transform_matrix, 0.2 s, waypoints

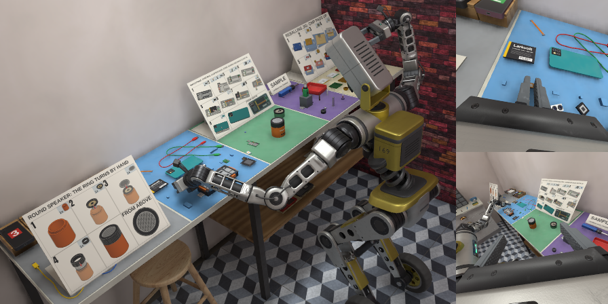R 325 -286 365, 47 82 -34, 87 -50 0, 110. L 505 658 33, 81 7 -58, 8 -100 0, 10. Base. Camera -895 1369 1125, 69 -49 -53, -64 -76 -13
right matrix: 0.168 0.866 0.471 0.325 0.291 -0.500 0.816 -0.286 0.942 0.000 -0.336 0.365; gripper: 0.110
left matrix: 0.574 0.083 0.815 0.505 0.047 -0.997 0.068 0.658 0.818 -0.001 -0.576 0.033; gripper: 0.010
base: 0.000 0.000 0.000

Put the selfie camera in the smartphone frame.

right matrix: 0.168 0.866 0.471 0.325 0.291 -0.500 0.816 -0.287 0.942 0.001 -0.336 0.365
left matrix: 0.574 0.083 0.815 0.491 0.048 -0.997 0.068 0.649 0.818 0.000 -0.576 0.055; gripper: 0.008
